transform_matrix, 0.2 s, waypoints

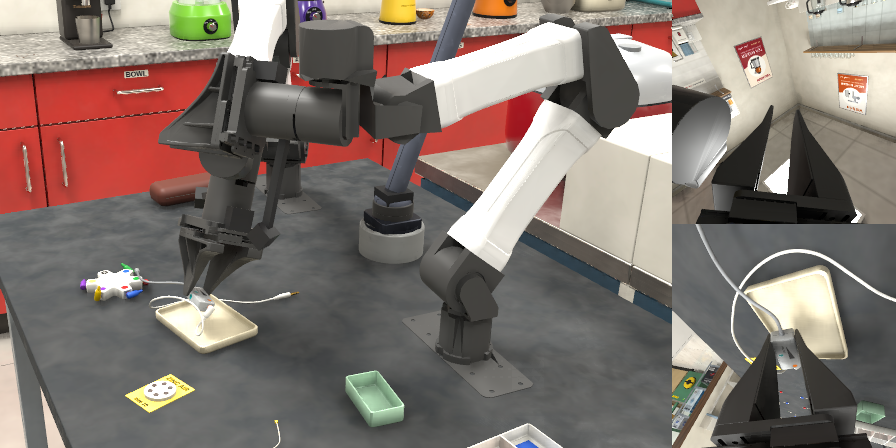R 339 101 897, 32 26 -91, -94 -2 -33, 22. L 378 182 1120, 70 -71 -2, 65 63 43, 22. Camera 598 1056 1392, -40 -83 -38, -91 42 2
right matrix: 0.101 -0.942 0.320 0.339 -0.966 -0.016 0.256 0.101 -0.236 -0.335 -0.912 0.897; gripper: 0.022
left matrix: 0.300 0.648 0.700 0.378 0.314 0.626 -0.714 0.182 -0.901 0.434 -0.015 1.120; gripper: 0.022

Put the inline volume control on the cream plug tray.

right matrix: 0.101 -0.942 0.320 0.339 -0.966 -0.016 0.257 0.101 -0.237 -0.335 -0.912 0.897; gripper: 0.012
left matrix: 0.301 0.648 0.700 0.378 0.314 0.626 -0.714 0.182 -0.901 0.434 -0.015 1.120
